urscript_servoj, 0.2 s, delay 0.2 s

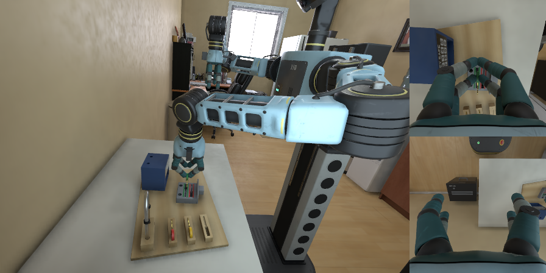R joints 88 39 -62 114 100 -115 -13, 390 -129 287, 0 0 -100, 0 100 0, 112, tips 19 -66 131, 19 66 131, -19 66 131, -19 -66 131. L joints 75 63 -85 100 -84 72 -144, 475 235 78, 0 -31 -95, -100 -1 0, 0, tips 19 5 130, 19 -6 130, -19 -9 131, -19 8 131. Torso joints 679. Base. Camera 479 715 394, -9 -92 -39, -99 6 9
servoj([1.5388, 0.6801, -1.0759, 1.9924, 1.7505, -2.0126, -0.2261]) # right
rq_move(0) # right
set_thumb([0.019, -0.066, 0.131]) # right
set_index([0.019, 0.066, 0.131]) # right
set_middle([-0.019, 0.066, 0.131]) # right
set_ring([-0.019, -0.066, 0.131]) # right
servoj([1.3093, 1.0918, -1.4857, 1.7528, -1.4610, 1.2546, -2.5191]) # left
rq_move(255) # left
set_thumb([0.019, 0.005, 0.130]) # left
set_index([0.019, -0.006, 0.130]) # left
set_middle([-0.019, -0.009, 0.131]) # left
set_ring([-0.019, 0.008, 0.131]) # left
set_torso([0.679])
set_base([0.000, 0.000, 0.0000])

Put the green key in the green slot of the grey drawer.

servoj([1.3044, 1.0820, -1.4860, 1.7367, -1.4581, 1.2579, -2.5520]) # left
set_thumb([0.019, -0.001, 0.127]) # left
set_index([0.019, 0.004, 0.125]) # left
set_middle([-0.019, 0.005, 0.125]) # left
set_ring([-0.019, -0.006, 0.124]) # left
